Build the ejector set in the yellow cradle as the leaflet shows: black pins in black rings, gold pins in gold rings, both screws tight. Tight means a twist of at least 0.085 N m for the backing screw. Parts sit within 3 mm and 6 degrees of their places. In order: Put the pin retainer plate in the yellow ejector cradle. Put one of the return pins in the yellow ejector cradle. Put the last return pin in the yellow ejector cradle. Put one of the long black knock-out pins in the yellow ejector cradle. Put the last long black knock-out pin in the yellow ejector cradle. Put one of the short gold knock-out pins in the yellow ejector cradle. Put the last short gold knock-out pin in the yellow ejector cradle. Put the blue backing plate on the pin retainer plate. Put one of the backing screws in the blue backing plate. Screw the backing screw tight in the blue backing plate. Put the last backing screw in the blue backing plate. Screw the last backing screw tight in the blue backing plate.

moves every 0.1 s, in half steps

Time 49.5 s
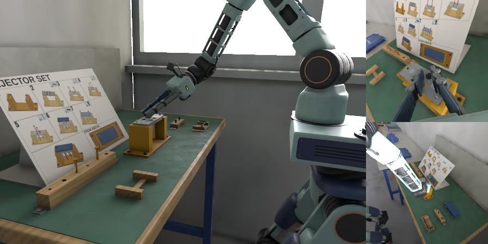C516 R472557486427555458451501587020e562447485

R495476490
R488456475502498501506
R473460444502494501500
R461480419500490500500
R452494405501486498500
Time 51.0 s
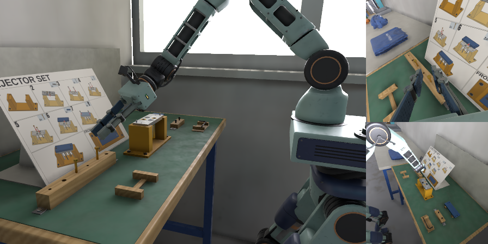C516 R445560429442557442429500570026e542453470

R493550491
R497526497
R500508500
hold
hold
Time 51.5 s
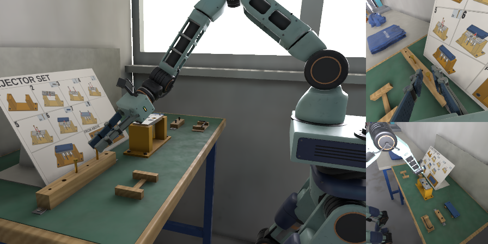C516 R444566428442557442429500571026e538458472

R499498502500500500474
R497496501
hold
hold
hold
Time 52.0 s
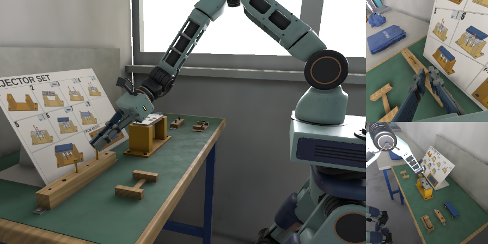C516 R444566428442557442429500571011e538458472

hold
hold
R500480500
R500456500
R499434502
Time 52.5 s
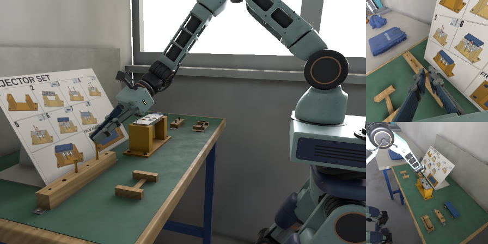C516 R444560428442557442429500571011e541455470

R499422502
R500410506
R506408515500502500500
R520426541500506500500
R532452566500508500500
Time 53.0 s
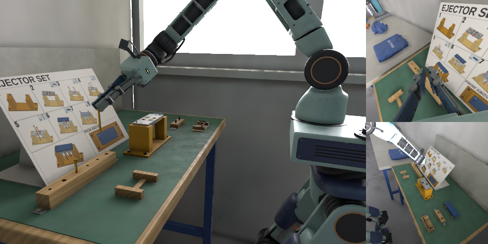C516 R447538434440557444431499573011e553442464

R541476584498508499500
R545492590498510499500
R545500590500510500500
R547502590500510500500
R547500590500510500500
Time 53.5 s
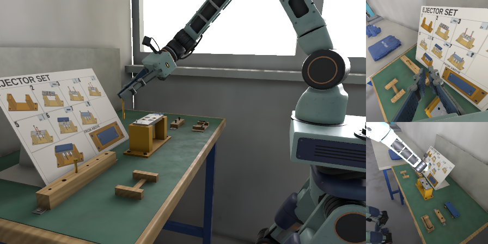C516 R459536459435557450439500579011e563438468

R547500590500510500500
R545502590500510500500
R541506584500510500500
R530518559498508499500
R515530531
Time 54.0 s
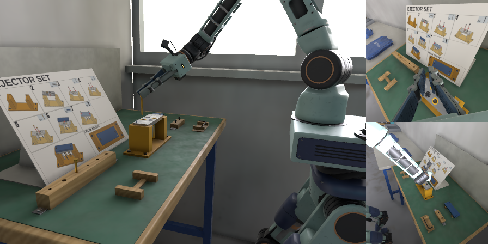C516 R469538479431556455446500584011e568437473

R505524510501502498500
hold
hold
hold
R498502499
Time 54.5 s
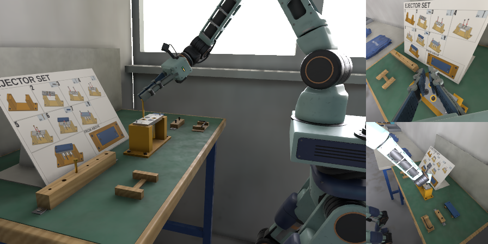C516 R469541479431557456446500584011e567438475

R499504497
R501508498
R501510498
R500512500
R500512500
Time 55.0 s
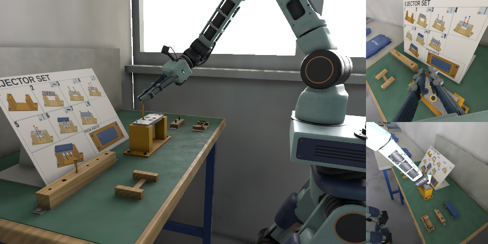C516 R469543479431557456446500584011e566439476

R500510500
R500506500
hold
hold
hold
R500514500
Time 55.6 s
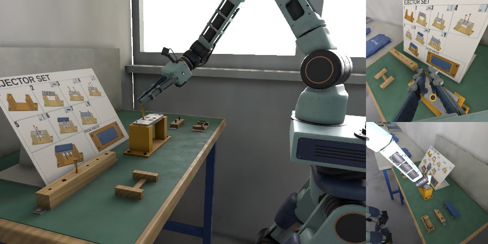C516 R469544479431557456446500584011e566440476

R501530498
R501542498
R503546499
R503540499
R501530498
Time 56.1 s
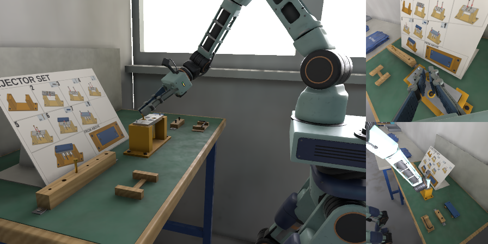C516 R469554479431557456446500584011e561445481

R500518500
R500506500
hold
hold
R500500500500500500510
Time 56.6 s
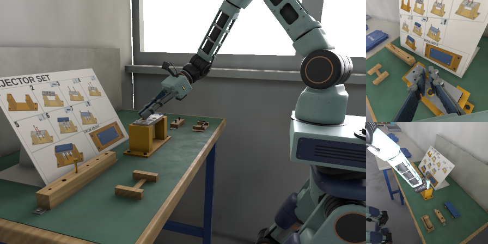C516 R470556479431557456446500584011e561446482

R500500500500500500509
hold
hold
R500500500
hold
hold
